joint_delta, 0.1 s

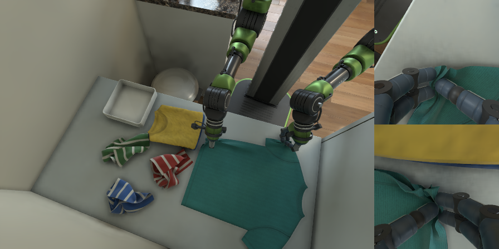R joints -1 6 85 15 -53 157, 567 -190 16, 0 0 -100, -95 -33 0, 0, tips 0 -7 142, 12 7 144, -12 8 144. L joints -28 -4 97 -37 -76 -111, 448 99 15, 0 0 -100, 80 60 0, 0, tips 0 7 141, 12 -9 144, -12 -8 144. Torso joints 718. Base. Camera 829 -139 831, -32 -20 -93, -43 90 -5

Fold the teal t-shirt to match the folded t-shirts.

R501495510500495500500t500520488i500484493m500483492 L496495509499495501500t500480488i500517492m500517492
